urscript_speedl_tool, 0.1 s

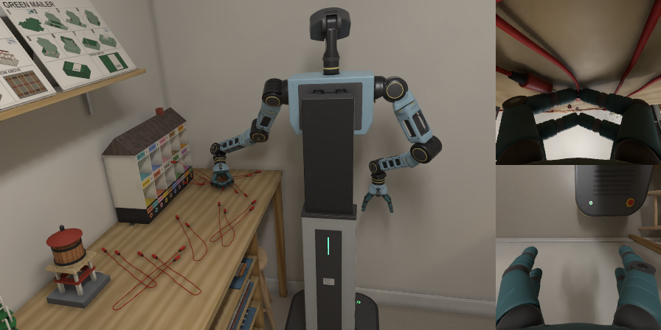R 555 953 1734, 0 100 0, -96 0 26, 112, tips 19 -66 131, 19 66 131, -19 66 131, -19 -66 131. L -196 830 1827, 7 70 -71, 99 0 11, 2, tips 19 9 108, 19 -10 108, -19 -6 108, -19 6 107. Base. Camera 1681, -3 36 93, 100 8 0

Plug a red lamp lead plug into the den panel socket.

speedl(in_tool([-0.001, 0.003, 0.000, 0.00, 0.00, 0.00]), a=5) # right
rq_move(0) # right
set_thumb([0.000, 0.000, 0.000]) # right
set_index([0.000, 0.000, 0.000]) # right
set_middle([0.000, 0.000, 0.000]) # right
set_ring([0.000, 0.000, 0.000]) # right
speedl(in_tool([-0.031, -0.002, -0.032, 0.00, 0.00, 0.00]), a=5) # left
rq_move(254) # left
set_thumb([0.000, 0.000, 0.000]) # left
set_index([0.000, 0.000, 0.000]) # left
set_middle([0.000, 0.000, 0.000]) # left
set_ring([0.000, 0.000, 0.000]) # left
set_base([0.000, 0.000, 0.00])
